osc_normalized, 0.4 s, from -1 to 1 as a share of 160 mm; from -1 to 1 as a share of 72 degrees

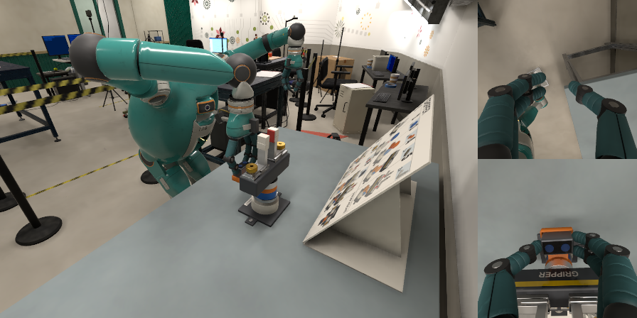R 487 -364 109, 2 -2 -100, 18 98 -1, 40, tips 0 -29 145, 12 28 147, -12 28 146. L 436 299 163, 1 0 -100, 89 -46 1, 32, tips 0 25 146, 12 -24 146, -12 -25 146. Base. Camera 717 -845 433, -39 78 -50, 90 44 -2

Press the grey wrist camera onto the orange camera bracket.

[0.006, -0.006, -0.011, 0.013, 0.019, 0.000, 0.60, 0.000, 0.000, 0.000, 0.000, 0.000, 0.000, 0.000, -0.009, -0.006, 0.000, 0.000, 0.000, 0.000, 0.000, 0.000, 0.47, 0.000, 0.000, 0.000, 0.000, 0.000, 0.000, 0.000, 0.000, 0.000, 0.000, 0.000, 0.000]
